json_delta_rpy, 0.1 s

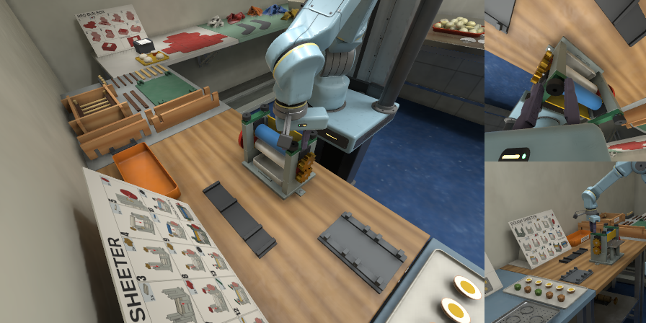R 501 189 198, -2 0 -100, 77 -64 -2, 34. Base. Camera 816 449 539, -41 -58 -70, -78 62 -6

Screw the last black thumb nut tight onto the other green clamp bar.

{"arm": {"position": {"x": 0.9, "y": 3.2, "z": 0.0}, "rotation": {"roll": 0.2, "pitch": -0.1, "yaw": 11.7}}}
